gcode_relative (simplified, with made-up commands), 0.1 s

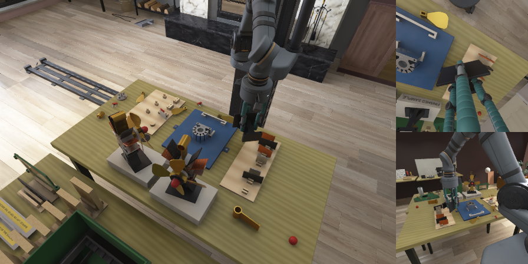R 526 176 110, 1 1 -100, -94 35 0, 44. Base. Camera 1176 342 745, -59 -35 -73, -52 85 1

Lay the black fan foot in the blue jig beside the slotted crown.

G91 G1 X-3.8 Y-25.3 Z1.0 A-0.1 B-0.1 C-5.8 S32.7
